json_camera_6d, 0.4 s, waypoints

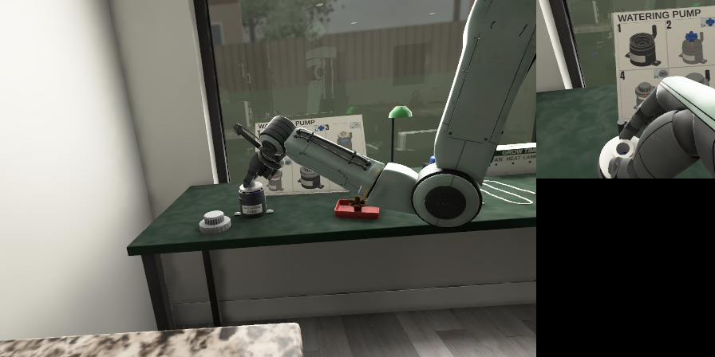R -54 5 858, -49 69 53, 40 -37 84, 12, tips 19 34 149, 21 77 150, 9 54 76, -13 52 67. Base. Camera 1104, -9 -96 -25
{"arm": {"position": [-0.054, 0.005, 0.858], "rotation": [-0.779, -0.620, 0.095, 0.396, -0.369, 0.841], "gripper": 0.012, "thumb": [0.019, 0.034, 0.149], "index": [0.021, 0.077, 0.150], "middle": [0.009, 0.054, 0.076], "ring": [-0.013, 0.052, 0.067]}, "base": [0.000, 0.000, 0.000]}

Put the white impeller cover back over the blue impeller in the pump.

{"arm": {"position": [-0.053, 0.012, 0.857], "rotation": [-0.773, -0.625, 0.105, 0.399, -0.351, 0.847], "gripper": 0.000, "thumb": [0.021, 0.047, 0.145], "index": [0.023, 0.065, 0.147], "middle": [0.009, 0.053, 0.076], "ring": [-0.013, 0.052, 0.068]}, "base": [0.000, 0.000, 0.000]}
